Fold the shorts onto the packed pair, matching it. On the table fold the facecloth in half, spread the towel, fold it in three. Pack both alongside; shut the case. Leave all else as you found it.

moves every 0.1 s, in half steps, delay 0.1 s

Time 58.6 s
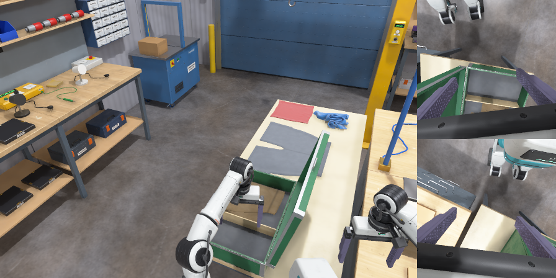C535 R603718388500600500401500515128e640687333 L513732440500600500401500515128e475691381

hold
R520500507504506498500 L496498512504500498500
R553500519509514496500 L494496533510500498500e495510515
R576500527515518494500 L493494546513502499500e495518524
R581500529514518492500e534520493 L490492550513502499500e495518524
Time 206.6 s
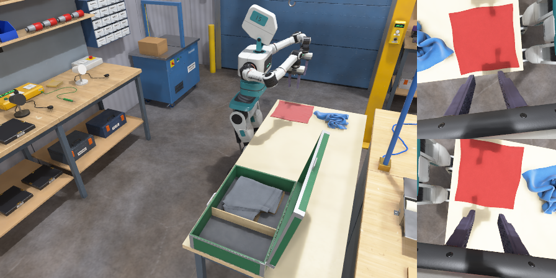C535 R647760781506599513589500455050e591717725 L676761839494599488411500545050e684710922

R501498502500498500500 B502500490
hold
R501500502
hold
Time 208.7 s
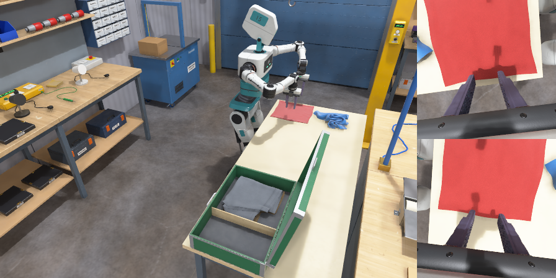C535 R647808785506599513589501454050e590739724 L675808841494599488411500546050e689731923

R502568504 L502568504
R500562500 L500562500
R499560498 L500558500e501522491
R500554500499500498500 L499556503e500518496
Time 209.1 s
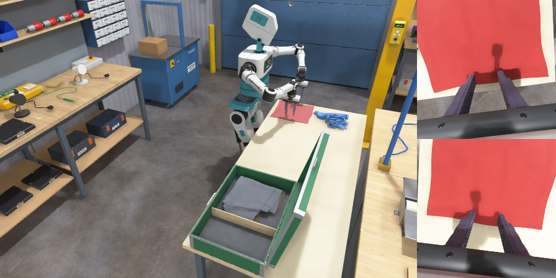C535 R648823786506599513589501454050e591746725 L675823842493599488411500546050e689738922

R500534500 L501534502
L500510500
hold
hold
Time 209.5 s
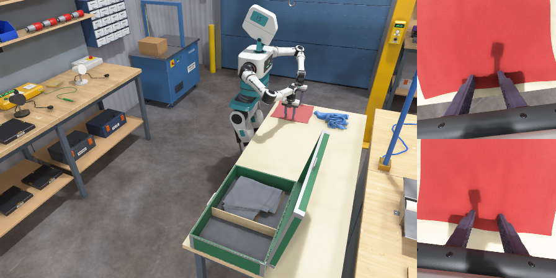C535 R648830786506599512589500454050e591750726 L675830842494599488411500546050e689741921

hold
hold
R500498500
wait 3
R500502500 L500502500
R500504500 L500504500
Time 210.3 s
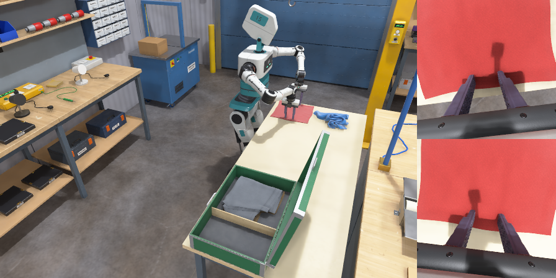C535 R648830786507599512589500454050e591750726 L675830842494599488411500546050e689741921

R500506500 L500506500
R501508502 L499508498
R501508502 L499508498
R501510502
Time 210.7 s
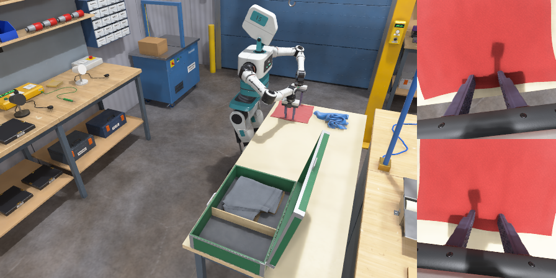C535 R648831786507599512589500454050e591750726 L675831842494599488411500546050e689741921

R501508502
L500506500
hold
R500506500
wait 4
R500506500500500500492 L500506500500500500492
hold
hold
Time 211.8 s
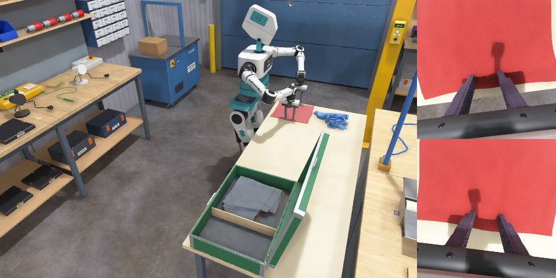C535 R648831786507599512589500454050e591750726 L675831842494599488411500546050e689741921

hold
L500508500498500501503
R498506501501500502503
R499508503501500502497 L500506500500500500497
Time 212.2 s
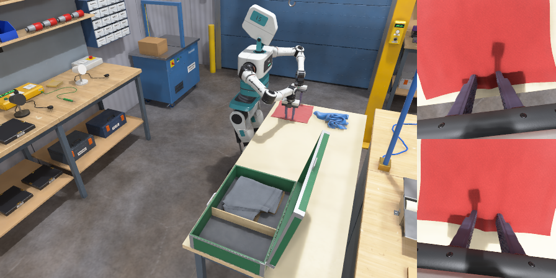C535 R648831786507599512589500454042e591750726 L675831842494599488411500546042e689741921

hold
hold
R500506500 L500506500501500502492
hold
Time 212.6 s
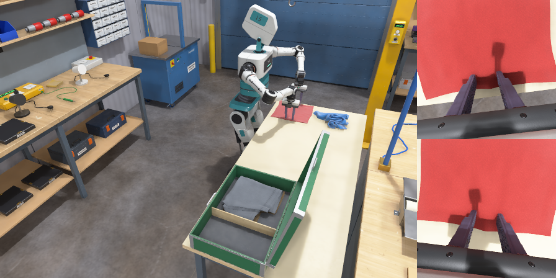C535 R648831787506599512589500454039e591750726 L675831842494599488411501546045e689741921

hold
R498508501
L498506501500500500503
R498506501500500500493 L498506501500500500497
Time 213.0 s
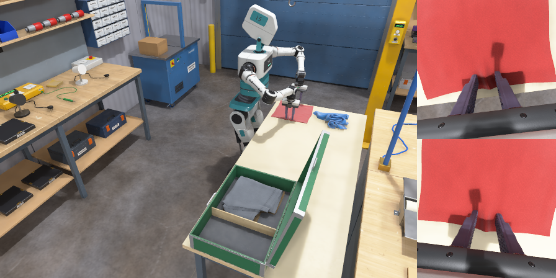C535 R648831787506599512589500454039e591750726 L675831842494599488411500546037e689741921

hold
L500508500
R498508501502500499504
L499506503
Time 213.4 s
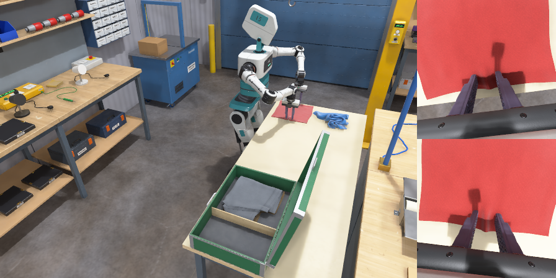C535 R648831787506599512589500454032e591750726 L675831842494599488411500546036e689741921

hold
R500508500501500502496 L501508502500500500493
hold
hold
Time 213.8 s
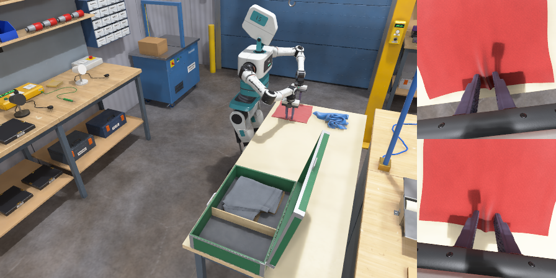C535 R648831787507599513589500454033e591750726 L675831842494599487411500546027e689741921

R498506501
L501506502
hold
R498508501500500500494 L501508502501500502496
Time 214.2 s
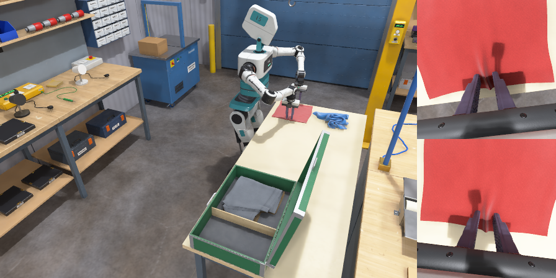C535 R648831787507599513589500454028e591750726 L675831842494599487411500546027e689741921

hold
hold
hold
L499506503
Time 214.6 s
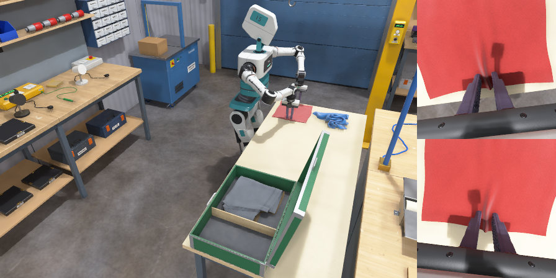C535 R648831787507599512589499454023e591750726 L675831842493599488411500546023e689741921

hold
R499506498501500502496 L500508500500500500495
hold
R500508500500500500496 L499506503
hold
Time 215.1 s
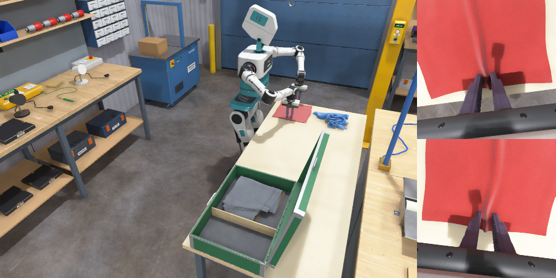C535 R648831787507599513589500454023e591750726 L675831842494599487411500546019e689741921

hold
hold
R497506499501500502493 L500508500500500500494
hold
hold
